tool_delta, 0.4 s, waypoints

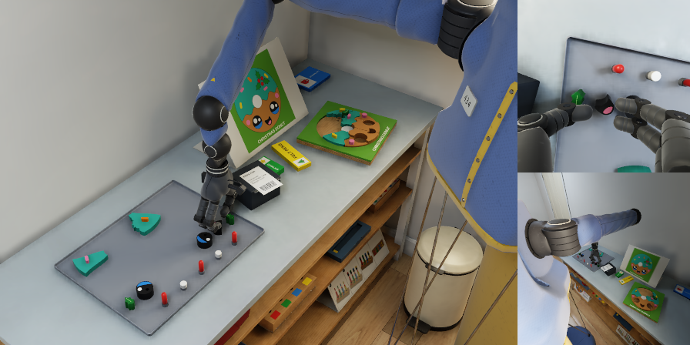R -103 1230 1309, -1 100 -3, -51 -3 -86, 32, tips 0 -28 159, 15 26 160, -15 26 160. Camera 1276, 1 63 78, 100 -1 0

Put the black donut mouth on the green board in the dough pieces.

R500500511500500500501t500500500i500500500m500500500
